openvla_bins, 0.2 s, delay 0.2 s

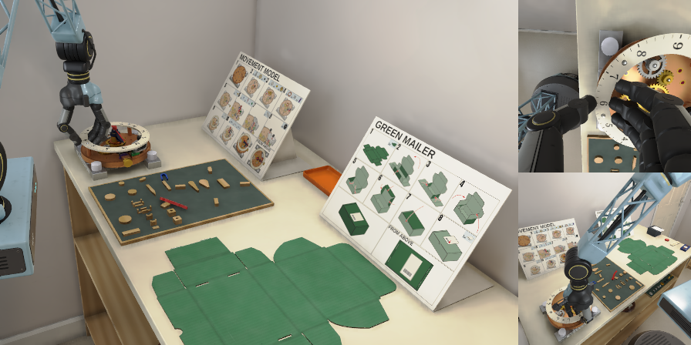R -517 -104 1653, -4 88 47, 86 -20 46, 18, tips 0 -25 175, 30 23 178, 0 16 177, -30 23 178. Base. Camera 804, 5 -88 -47

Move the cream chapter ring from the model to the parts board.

127 126 127 128 128 128 4 128 128 128 128 128 128 128 128 128 128 128 128 128 128 128
